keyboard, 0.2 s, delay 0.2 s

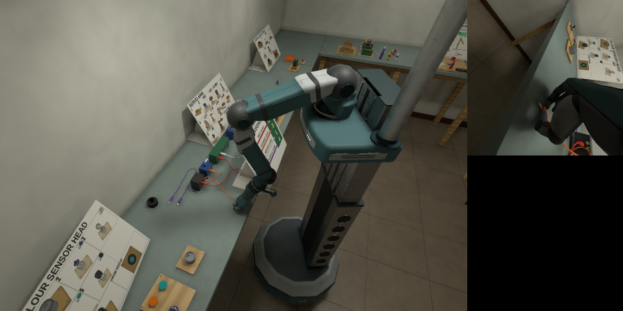R 22 1042 735, -28 87 40, -69 11 -72, 1, tips 18 35 107, 19 57 107, 7 44 68. Base. Camera 1043, 0 70 72, 100 0 0

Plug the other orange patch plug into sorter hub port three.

> a1 r19 s2 k1 e1 x1 index 0 1 1 middle 0 0 -2
